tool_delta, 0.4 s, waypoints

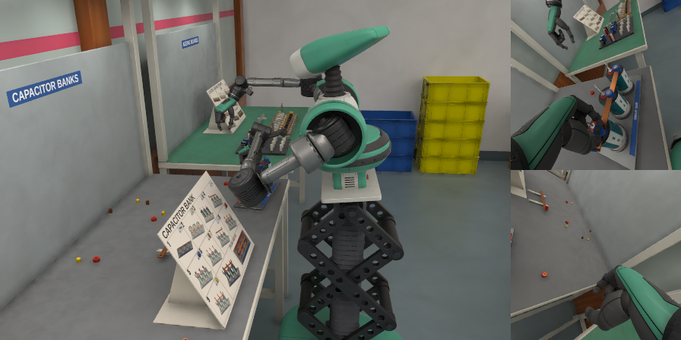R -155 561 2038, -1 100 0, -85 -1 -52, 16, tips 15 25 124, 15 69 125, 6 44 74, -10 40 66, -21 39 59. L -21 643 1672, 1 100 1, 42 0 -91, 3, tips 7 -34 124, 23 -59 126, 6 -45 69, -10 -42 62, -22 -41 56. Base. Camera 784, -1 36 93, 100 3 0

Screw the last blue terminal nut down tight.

R500500500500500500501t500500500i500500500m500500500r500500499l500500500 L499499500500500500499t493500500i507500500m500500499r500500500l500500500 B500500500
